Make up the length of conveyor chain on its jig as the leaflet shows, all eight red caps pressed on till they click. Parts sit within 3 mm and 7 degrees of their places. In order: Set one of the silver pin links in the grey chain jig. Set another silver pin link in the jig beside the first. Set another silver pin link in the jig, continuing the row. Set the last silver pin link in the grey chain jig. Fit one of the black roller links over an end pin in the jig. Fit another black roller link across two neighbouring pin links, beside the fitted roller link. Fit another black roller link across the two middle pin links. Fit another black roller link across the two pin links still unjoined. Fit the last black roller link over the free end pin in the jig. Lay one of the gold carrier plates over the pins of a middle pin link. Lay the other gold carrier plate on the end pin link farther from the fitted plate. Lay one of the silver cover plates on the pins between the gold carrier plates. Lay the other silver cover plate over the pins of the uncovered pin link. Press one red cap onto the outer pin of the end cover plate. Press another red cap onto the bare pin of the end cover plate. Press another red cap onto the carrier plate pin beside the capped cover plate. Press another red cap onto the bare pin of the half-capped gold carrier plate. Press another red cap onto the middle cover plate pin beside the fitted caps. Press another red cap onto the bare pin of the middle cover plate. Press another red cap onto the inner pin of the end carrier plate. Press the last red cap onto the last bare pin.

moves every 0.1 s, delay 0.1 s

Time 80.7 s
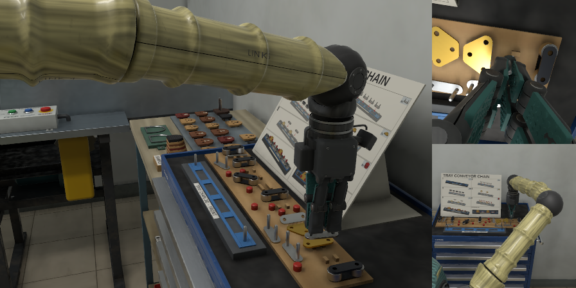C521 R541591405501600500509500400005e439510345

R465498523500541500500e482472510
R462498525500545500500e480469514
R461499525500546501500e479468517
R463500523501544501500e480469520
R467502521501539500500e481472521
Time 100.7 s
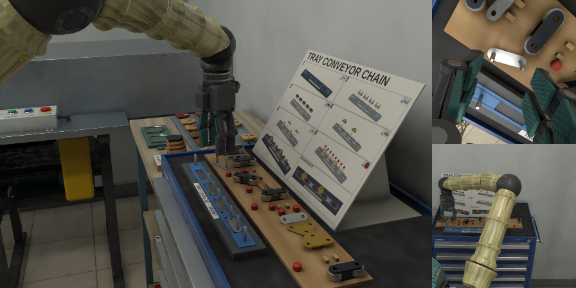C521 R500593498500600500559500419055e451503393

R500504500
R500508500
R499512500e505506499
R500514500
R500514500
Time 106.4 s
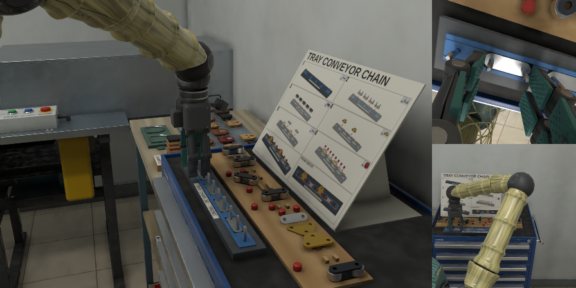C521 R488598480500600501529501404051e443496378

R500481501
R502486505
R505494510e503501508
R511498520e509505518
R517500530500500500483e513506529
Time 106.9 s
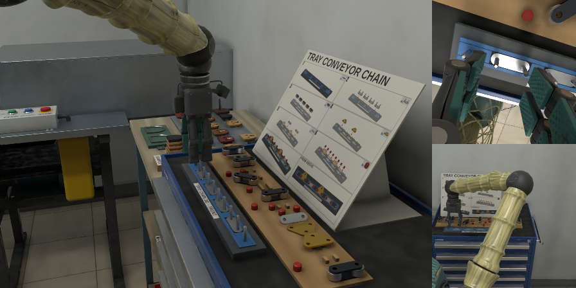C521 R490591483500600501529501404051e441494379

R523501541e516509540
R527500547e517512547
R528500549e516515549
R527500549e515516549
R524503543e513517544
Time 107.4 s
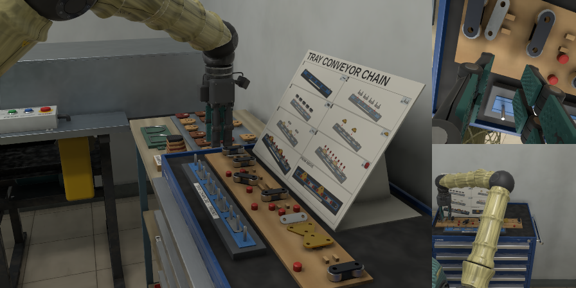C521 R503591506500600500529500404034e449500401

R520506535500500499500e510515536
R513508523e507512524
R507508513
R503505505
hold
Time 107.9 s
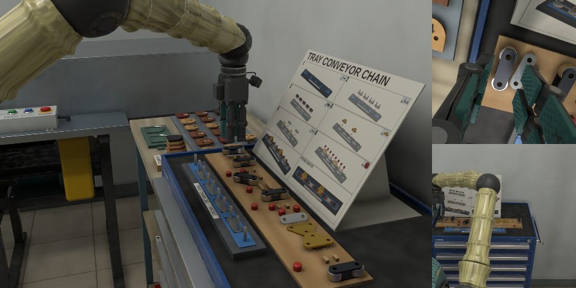C521 R511595520500600500529500404034e454507418

hold
hold
R500505500500500500495
R500510500
R500513500
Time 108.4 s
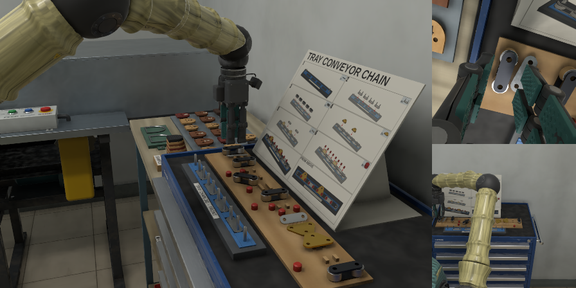C521 R511596520500600500529500404031e454508419

R500514499
R500511499
R500507500
hold
hold
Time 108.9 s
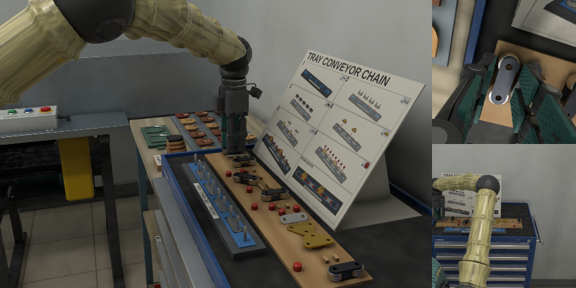C521 R511602520500600500529500404029e456510419

R500499500500501500471
hold
hold
hold
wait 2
R499494500e500500496
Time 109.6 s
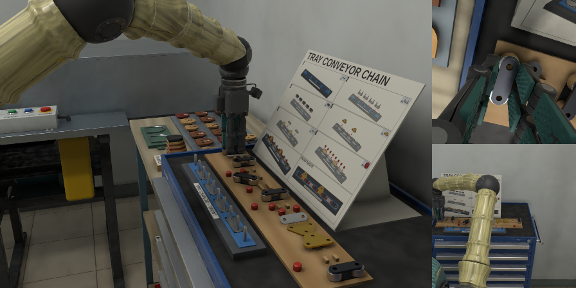C521 R511602520500600500528500404022e456510420

R498487499500502500500
R496478495500507500500
R493471491500513500500
R489472485500521500500e483476488
R485480481500529500500e481474486
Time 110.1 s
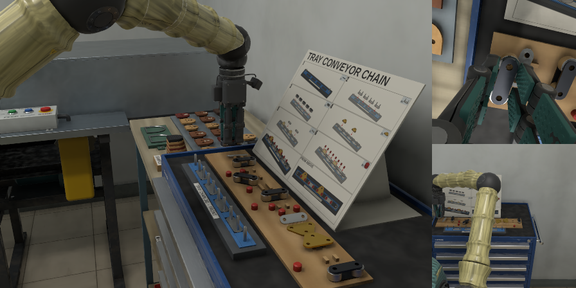C521 R509593518500600500518500402022e452504417

R482489476500536500500e478472485
R480496472500541500500e474470486
R478499470500545500500e471469488
R477499470500546501500e469469491
R478499471500543501500e468471495
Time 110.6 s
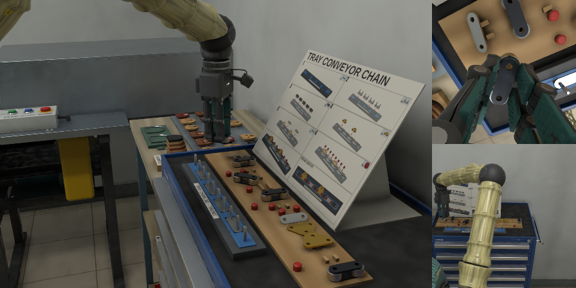C521 R499588505501600501450501413022e439489409

R481499474499539500500e470474498
R484501479499532500500
R488503484500525501500
R492505490500516501500
R496504494499510500500
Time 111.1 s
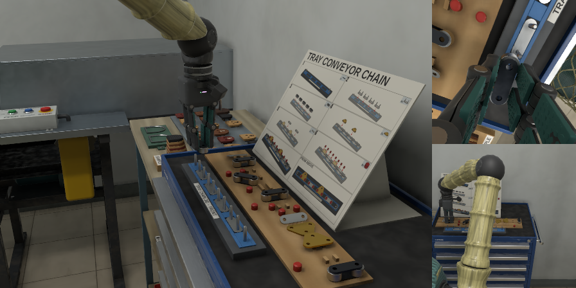C521 R490589492500600501407501463022e424476407

R498503497
R499501500500501500500
hold
R500499500
hold
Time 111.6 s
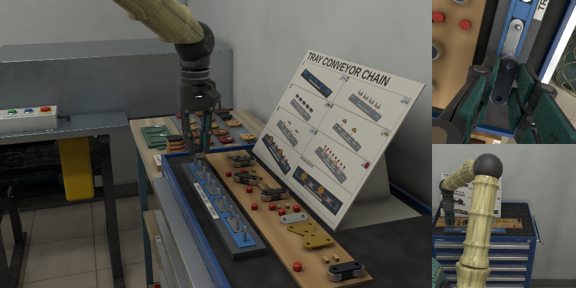C521 R489591490500600500404500472022e422474409

hold
R500501500
R500503501
R499504501
R499504501
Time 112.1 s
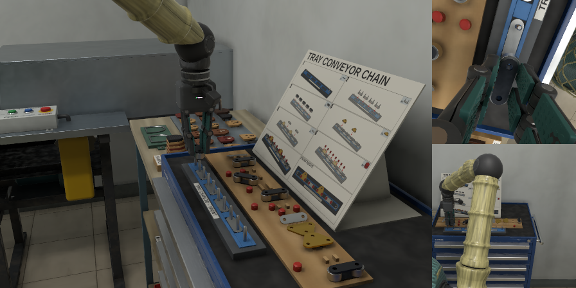C521 R489591490500600500404500471022e423475409

R500505500
R500505500e503503497
R500505500e503503497
R500504500
R499504500
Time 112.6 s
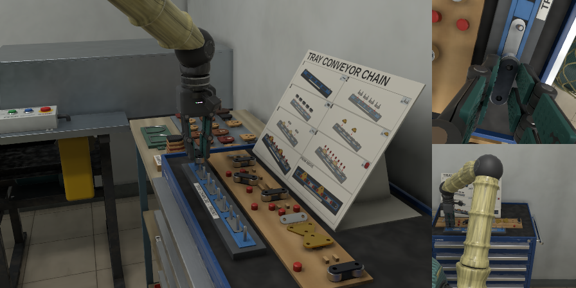C521 R489594490500600501404500471022e424476409

R499505501
R500505500
R500504500
R500504500
R500504500
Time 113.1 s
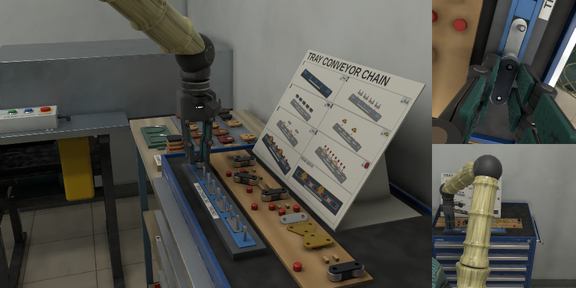C521 R489597490500600500404500471022e425476410

R500505500
R500505500
R499503500
hold
hold
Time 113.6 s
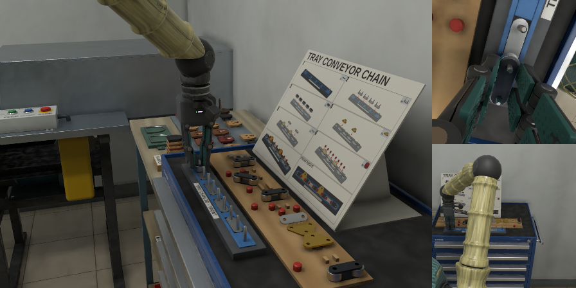C521 R489599490500600501404500471022e425477411

R500500501
hold
hold
R500500500
R500501500
R500503500
R500500500
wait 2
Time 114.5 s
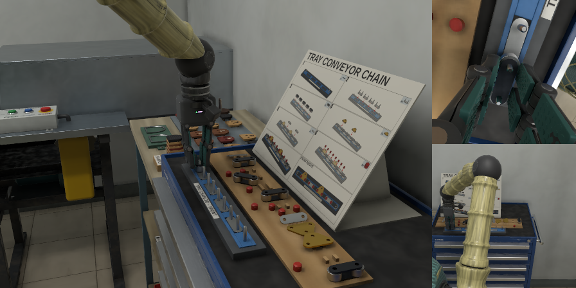C521 R489599490500600501404500471022e426477411

hold
hold
hold
R500500500500500500512
hold
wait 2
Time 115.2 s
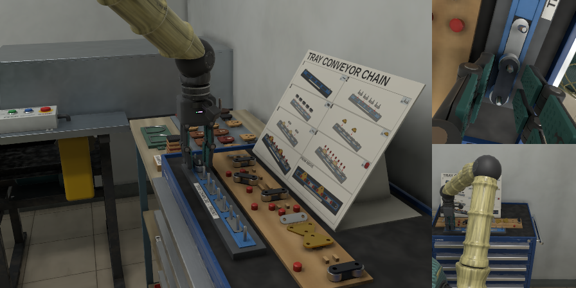C521 R489599490500600501404500471034e426477411

hold
hold
R499494500
R499488500
R500482501
R500482501
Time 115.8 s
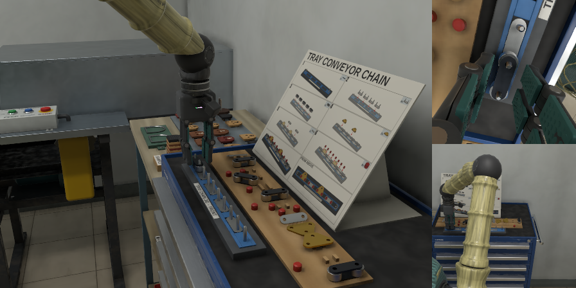C521 R489596490500600501404500471034e424476410

R502488501500497500500
R505495502500492500500
R510499504500484500500e515511490
R515500506500476500500e523517487
R522500507500467500500e528522487
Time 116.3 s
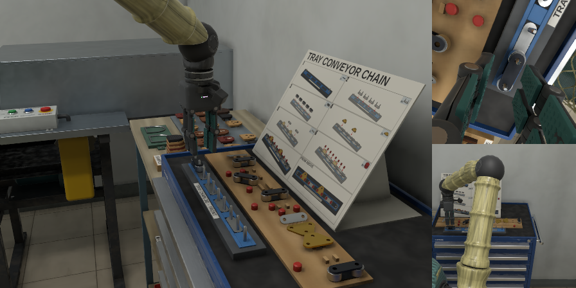C521 R492591492500600501411501455034e426477408

R525500509500459500500e531527488
R528500511500453500500e534532489
R530500511500452500500e533533492
R530500510500453500500e530532495
R527501510500457500500e526530498
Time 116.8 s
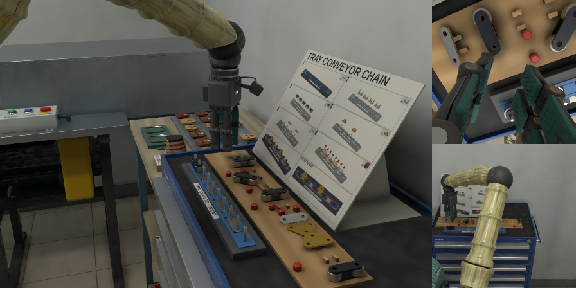C521 R507591497500600500472500404034e443492402

R522503508500464499500e521525500
R517506506500471499500
R511508504500480500500
R506508504500489500500
R503505502500495499500
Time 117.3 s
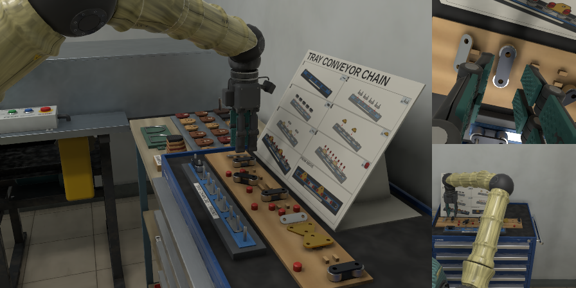C521 R516594500500600500526500403034e453505402

hold
hold
hold
R500504500
R499508500
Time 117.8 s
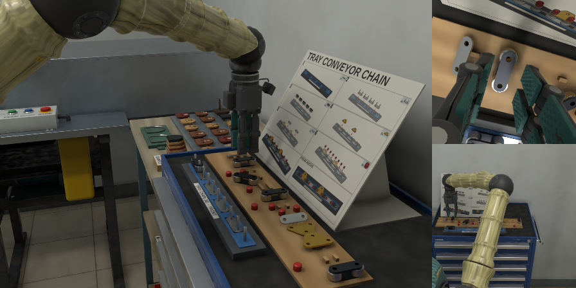C521 R517595500501600500529500404034e454506403

R499513500
R500515500
R500514500e505508498
R500511500e505508498
R500508500e502504499
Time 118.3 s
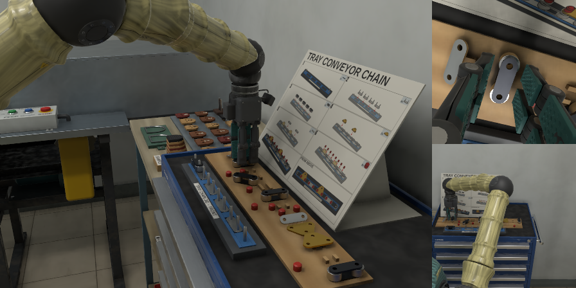C521 R517602500501600500529500404034e456508403

R499505500e501501500
R499502501
hold
R500500500500500500466
hold
hold
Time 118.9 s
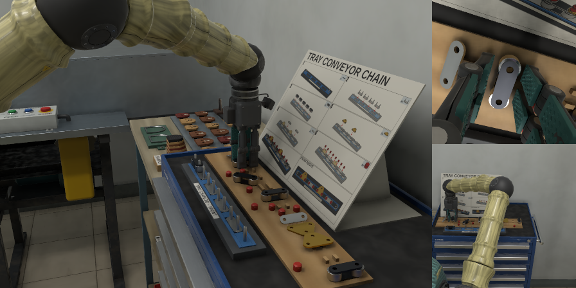C521 R517604500501600500529500404034e456510403

hold
hold
hold
R498494498500503500500
R496487495500508500500
R491477490501516500500
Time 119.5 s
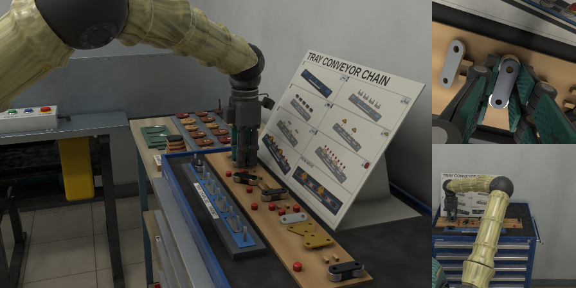C521 R517603500501600500527500404022e456509403

R487470485500524500500
R483472479500533500500e476470487
R479479476500541501500e473470485
R477489471500546501500e469468487
R476496469500548501500e467468491
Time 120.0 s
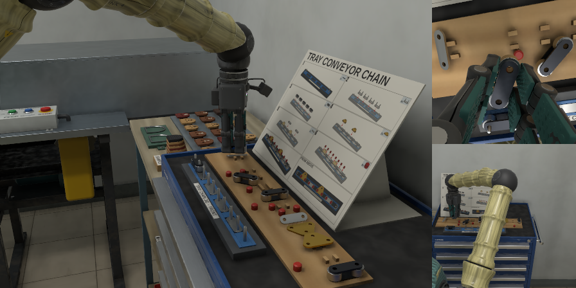C521 R509591491501600501475501403022e445495396

R476499471500547501500e467469494
R478499474499543500500e469472498
R482501478499536500500
R486503482499529501500
R491504488500519501500
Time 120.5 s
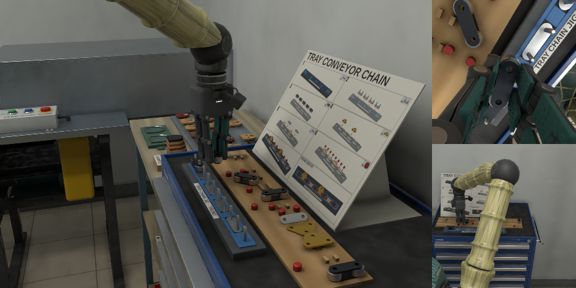C521 R497590476501600501412501452022e427479393

R494505494500511500500
R497503497500505500500
R499500500
hold
hold
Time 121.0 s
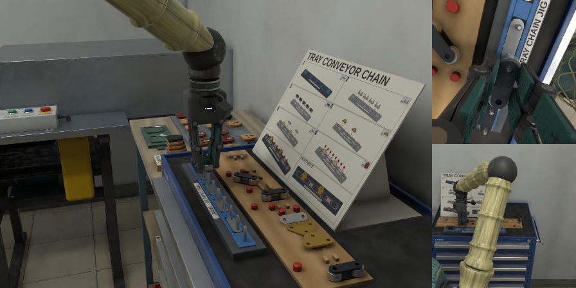C521 R494592472500600501404500471022e423475394

R500500500
R500502500
R500504500e502502499
R500505500e502502500
R499504501500500499500e502501501
R499504501e502501501
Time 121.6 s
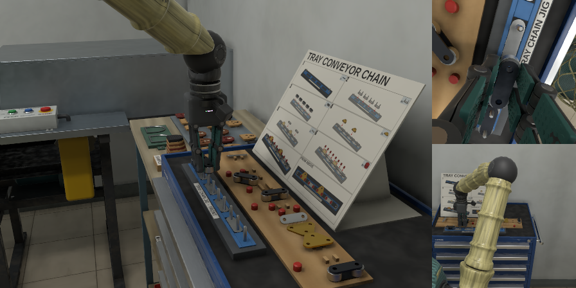C521 R494594472500600501404500471022e424476394

R500505500
R500505500
R500505500
R500505500
R500504500
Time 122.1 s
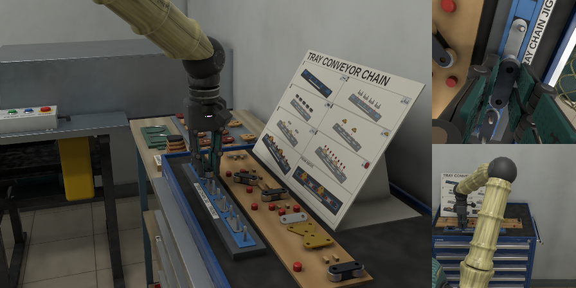C521 R494596472501600501404501471022e425477395

R500504500
R500505500
R500505501
R500505501
R499504500
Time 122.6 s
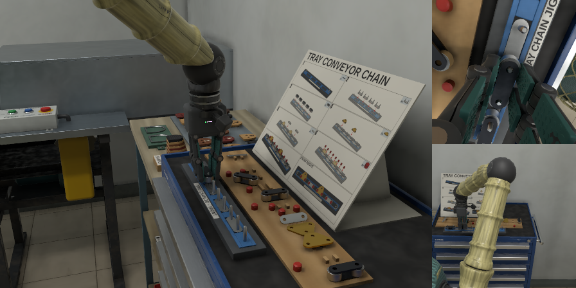C521 R494599472501600501404501471022e426477396

R499504500
hold
R500501500
hold
hold
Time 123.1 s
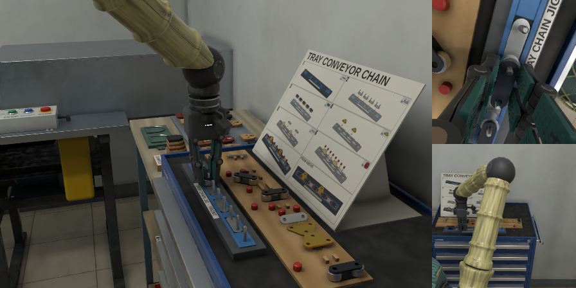C521 R494601472501600501404501471022e427478397

R500500500
hold
hold
hold
R500500500500500500512
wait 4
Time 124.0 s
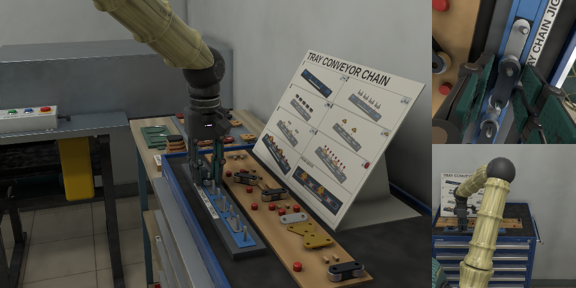C521 R494601472501600501404501471034e427478397

hold
R500495500
R500488500
R500481500
R500478501
R503484501500496500500e499500494
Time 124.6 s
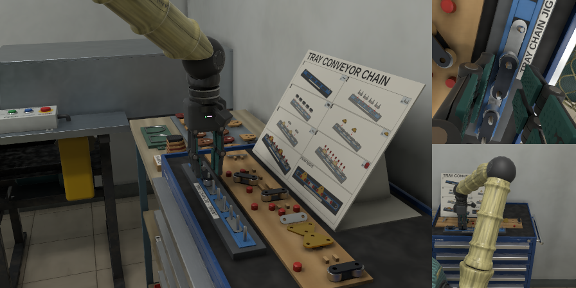C521 R494595472501600501404501471034e424476396

R507491502500491500500e507506492
R516497503500484501500e516513492
R523499504499476500500e523519492
R528501506500469500500
R531501506500466500500
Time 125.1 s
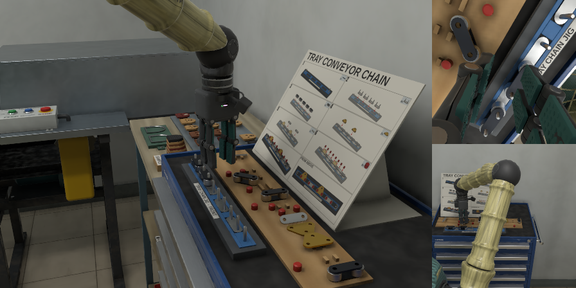C521 R502591474501600500417501444034e430481392

R530503505500468500500
R526505505500472500500e524525496
R517508504500481500500e518519497
R510509502500489499500e511512499
R504505502500494499500e505505500
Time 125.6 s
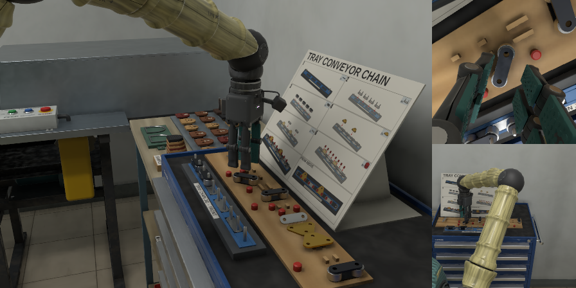C521 R516594476500600500453500411034e443494389

hold
hold
hold
R500505499
R500511499
R499515500
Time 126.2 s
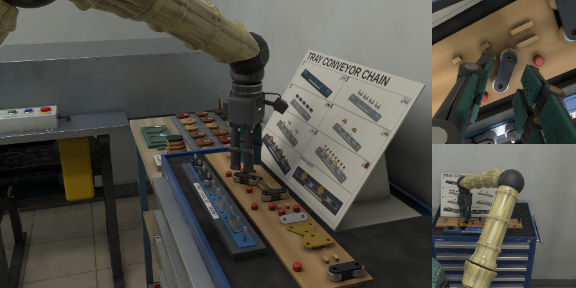C521 R516596476500600500457501410034e444495390

R499516500
R499512500
R500507500
R500503501
hold
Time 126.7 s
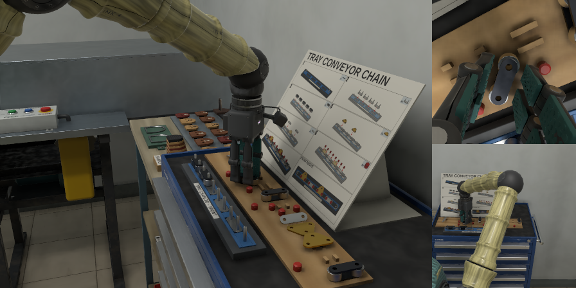C521 R516602476500600500457500410034e446497391

hold
R500500500500501500466
hold
R500500500500500500500
hold
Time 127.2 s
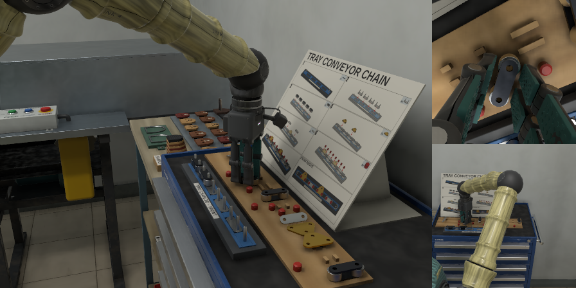C521 R516603476500600500456500410022e446497391

hold
hold
R499494499500501500500e499500496
R498487498500502500500
R494477494500507500500
R490470488500513500500
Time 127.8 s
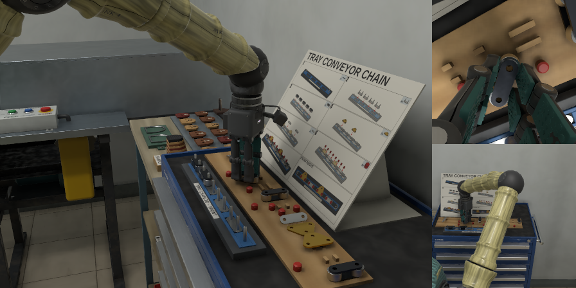C521 R516601475500600500455501411022e445496390

R485472481500521500500e476478487
R481480475500527500500e474477485
R479489471500530501500e472477487
R478496471500531501500e471478490
R479501475499528500500e475481493
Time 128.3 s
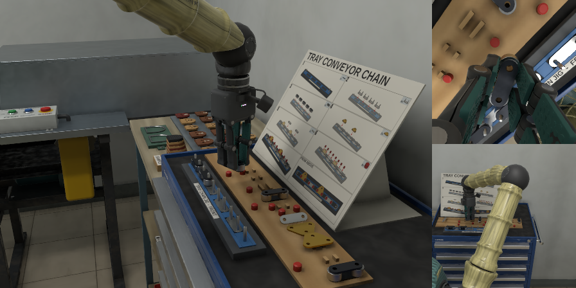C521 R508589464500600501422501437022e432484383

R483502478499524500500
R489504485500516501500
R494505492500509501500
R497504497499504500500
hold
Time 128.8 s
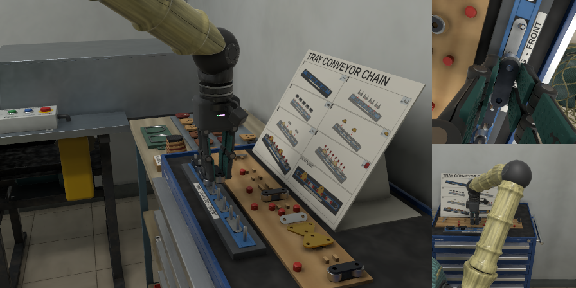C521 R500591454500600501405500470022e423477380

R499499501500500500500
R500499500
hold
R500502501500501500500
R499503502
